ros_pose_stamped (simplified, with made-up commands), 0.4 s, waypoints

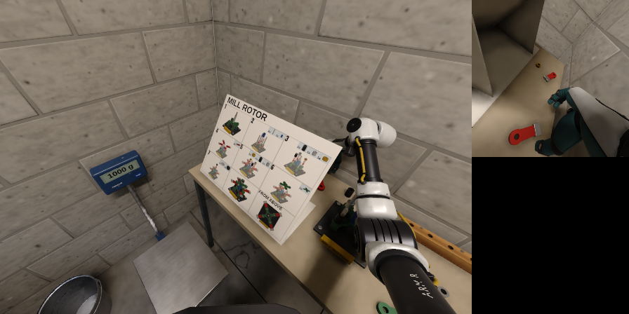R 610 -380 102, 1 -1 -100, 81 58 0, 74, tips 15 2 124, 24 92 125, 6 92 125, -9 40 66, -21 39 59. Base. Camera 90 -7 622, 74 -3 -67, -4 -100 0
pose: {position: {x: 0.6101, y: -0.3797, z: 0.1023}, orientation: {x: 0.458, y: 0.889, z: -0.004, w: 0.006}}
gripper: {position: 0.0745}
thumb: {thumb_x: 0.0150, thumb_y: 0.0025, thumb_z: 0.1243}
index: {index_x: 0.0242, index_y: 0.0918, index_z: 0.1253}
middle: {middle_x: 0.0064, middle_y: 0.0920, middle_z: 0.1250}
ring: {ring_x: -0.0095, ring_y: 0.0398, ring_z: 0.0664}
little: {little_x: -0.0210, little_y: 0.0388, little_z: 0.0594}
base: {forward: 0.0000, left: 0.0000, turn_left: 0.000}

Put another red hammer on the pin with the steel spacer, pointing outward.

pose: {position: {x: 0.6025, y: -0.3883, z: 0.0379}, orientation: {x: 0.423, y: 0.906, z: 0.000, w: 0.001}}
gripper: {position: 0.0768}
thumb: {thumb_x: 0.0150, thumb_y: 0.0012, thumb_z: 0.1243}
index: {index_x: 0.0241, index_y: 0.0928, index_z: 0.1252}
middle: {middle_x: 0.0064, middle_y: 0.0931, middle_z: 0.1250}
ring: {ring_x: -0.0095, ring_y: 0.0399, ring_z: 0.0665}
little: {little_x: -0.0208, little_y: 0.0387, little_z: 0.0593}
base: {forward: 0.0000, left: 0.0001, turn_left: 0.000}
